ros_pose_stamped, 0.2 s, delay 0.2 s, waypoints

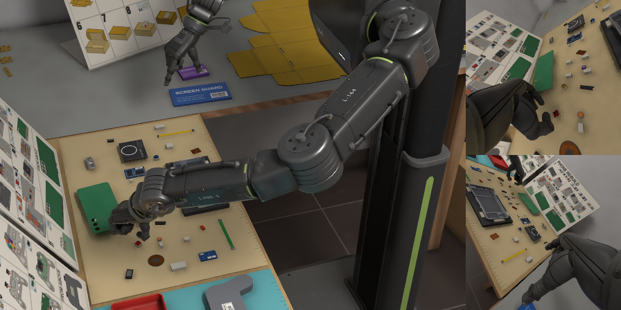R 394 -269 133, 0 0 -100, 93 37 0, 61, tips 13 -11 103, 13 89 104, 5 37 62, -9 34 56, -18 32 50. L 612 148 32, -1 0 -100, -60 80 1, 8, tips 14 -25 90, 15 -54 92, 5 -37 62, -8 -34 56, -17 -33 50. Base. Camera 749 1248 1084, -24 -75 -61, -95 31 0
right_pose: {position: {x: 0.3940, y: -0.2690, z: 0.1329}, orientation: {x: 0.562, y: 0.827, z: -0.001, w: 0.001}}
right_gripper: {position: 0.0609}
right_thumb: {thumb_x: 0.0127, thumb_y: -0.0106, thumb_z: 0.1032}
right_index: {index_x: 0.0126, index_y: 0.0889, index_z: 0.1038}
right_middle: {middle_x: 0.0054, middle_y: 0.0369, middle_z: 0.0625}
right_ring: {ring_x: -0.0085, ring_y: 0.0337, ring_z: 0.0556}
right_little: {little_x: -0.0178, little_y: 0.0324, little_z: 0.0505}
left_pose: {position: {x: 0.6118, y: 0.1476, z: 0.0319}, orientation: {x: 0.316, y: -0.949, z: -0.003, w: 0.004}}
left_gripper: {position: 0.0076}
left_thumb: {thumb_x: 0.0143, thumb_y: -0.0248, thumb_z: 0.0903}
left_index: {index_x: 0.0146, index_y: -0.0535, index_z: 0.0918}
left_middle: {middle_x: 0.0053, middle_y: -0.0365, middle_z: 0.0625}
left_ring: {ring_x: -0.0084, ring_y: -0.0337, ring_z: 0.0558}
left_little: {little_x: -0.0174, little_y: -0.0329, little_z: 0.0502}
base: {forward: 0.0000, left: 0.0000, turn_left: 0.000}

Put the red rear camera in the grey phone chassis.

right_pose: {position: {x: 0.3935, y: -0.2680, z: 0.1333}, orientation: {x: 0.561, y: 0.827, z: -0.001, w: 0.000}}
right_gripper: {position: 0.0607}
right_thumb: {thumb_x: 0.0125, thumb_y: -0.0103, thumb_z: 0.1033}
right_index: {index_x: 0.0125, index_y: 0.0890, index_z: 0.1042}
right_middle: {middle_x: 0.0056, middle_y: 0.0366, middle_z: 0.0633}
right_ring: {ring_x: -0.0088, ring_y: 0.0335, ring_z: 0.0563}
right_little: {little_x: -0.0180, little_y: 0.0321, little_z: 0.0507}
left_pose: {position: {x: 0.6129, y: 0.1479, z: 0.0305}, orientation: {x: 0.321, y: -0.947, z: -0.002, w: -0.001}}
left_thumb: {thumb_x: 0.0142, thumb_y: -0.0254, thumb_z: 0.0902}
left_index: {index_x: 0.0149, index_y: -0.0533, index_z: 0.0916}
left_middle: {middle_x: 0.0060, middle_y: -0.0366, middle_z: 0.0625}
left_ring: {ring_x: -0.0087, ring_y: -0.0336, ring_z: 0.0563}
left_little: {little_x: -0.0178, little_y: -0.0328, little_z: 0.0500}
base: {forward: 0.0000, left: -0.0003, turn_left: 0.000}
